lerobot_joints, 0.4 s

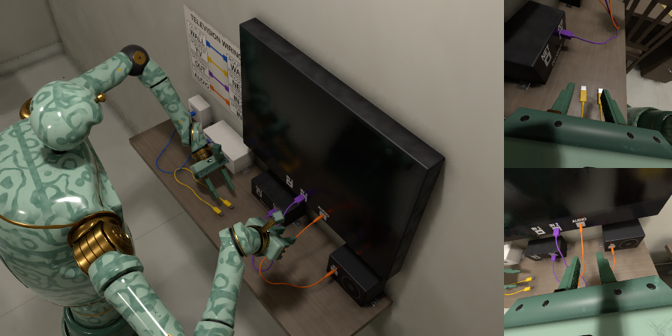R joints 34 77 -29 133 65 -67 -116, 492 -315 1047, 76 15 -64, 20 -98 0, 31. L joints 104 22 -145 95 46 18 -151, 479 32 866, 11 -75 -65, -99 -15 0, 49. Torso joints 336. Base. Camera 55 -926 2169, 32 58 -75, 87 -50 -1
{"right_j1.pos": 33.6, "right_j2.pos": 77.2, "right_j3.pos": -29.2, "right_j4.pos": 133.4, "right_j5.pos": 64.9, "right_j6.pos": -67.5, "right_j7.pos": -115.7, "right_grip.pos": 28, "left_j1.pos": 104.0, "left_j2.pos": 21.9, "left_j3.pos": -144.8, "left_j4.pos": 94.9, "left_j5.pos": 46.2, "left_j6.pos": 17.6, "left_j7.pos": -150.7, "left_grip.pos": 45, "t1.pos": 336.3, "forward.pos": 0.0, "left.pos": 0.0, "turn_left.pos": 0.0}

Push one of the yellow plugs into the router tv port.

{"right_j1.pos": 33.4, "right_j2.pos": 77.3, "right_j3.pos": -29.3, "right_j4.pos": 133.3, "right_j5.pos": 64.7, "right_j6.pos": -67.1, "right_j7.pos": -115.8, "right_grip.pos": 28, "left_j1.pos": 95.5, "left_j2.pos": 28.1, "left_j3.pos": -133.5, "left_j4.pos": 96.2, "left_j5.pos": 46.6, "left_j6.pos": 4.4, "left_j7.pos": -148.3, "left_grip.pos": 45, "t1.pos": 337.2, "forward.pos": -0.1, "left.pos": -0.1, "turn_left.pos": 0.0}
